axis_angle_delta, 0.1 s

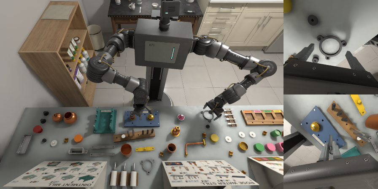R 473 -94 169, 1 0 -100, 95 -32 1, 13. L 344 433 44, 0 0 -100, -80 -60 0, 104. Base. Camera 911 -43 1090, -54 -6 -84, -12 99 1

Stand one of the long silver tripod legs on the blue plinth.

right position: -5.3 -0.3 -0.3; rotation: -0.02 0.08 1.00 6.5; gripper: 0.0
left position: 0.0 0.0 0.0
base: 0.0 0.0 0.0
